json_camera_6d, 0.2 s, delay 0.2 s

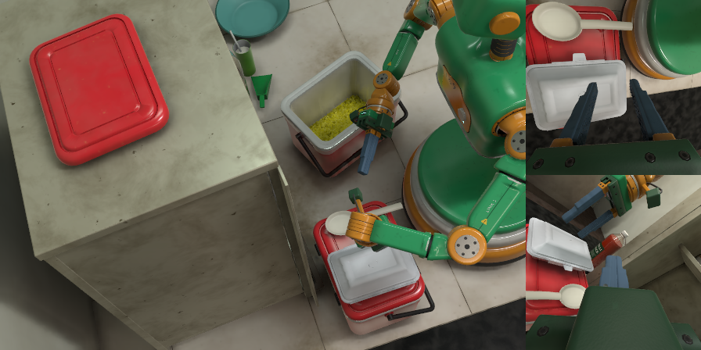R 235 -14 1559, -29 91 -30, -81 -40 -43, 0. L 278 141 1537, 37 16 92, 84 -48 -25, 46. Camera 1807, -15 -46 -88
{"right": {"position": [0.235, -0.014, 1.559], "rotation": [0.511, -0.119, -0.851, -0.809, -0.401, -0.430], "gripper": 0.000}, "left": {"position": [0.278, 0.141, 1.537], "rotation": [-0.397, -0.863, 0.313, 0.841, -0.479, -0.252], "gripper": 0.046}}

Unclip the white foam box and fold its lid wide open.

{"right": {"position": [0.286, 0.057, 1.608], "rotation": [0.078, -0.001, -0.997, -0.973, -0.216, -0.076], "gripper": 0.000}, "left": {"position": [0.233, 0.107, 1.590], "rotation": [-0.252, -0.799, 0.546, 0.946, -0.324, -0.037], "gripper": 0.046}}
